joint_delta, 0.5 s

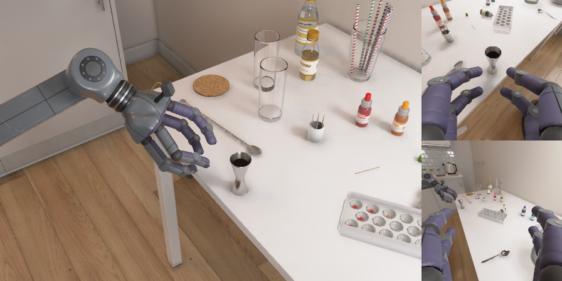R joints -3 45 24 103 115 -77 27, 623 -369 272, 47 85 -23, 88 -48 1, 151, tips 22 -87 176, 22 87 176, -22 87 176, -22 -87 176. L joints -19 30 19 108 -105 66 -149, 564 284 88, 54 -55 -64, -72 -70 0, 45, tips 22 37 175, 22 -27 174, -22 -27 174, -22 27 174. Torso joints 626. Camera 219 -294 725, 40 63 -67, 83 -56 -2

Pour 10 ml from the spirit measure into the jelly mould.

L529492458472478476500498t500494501i500496502m500496502r500504502
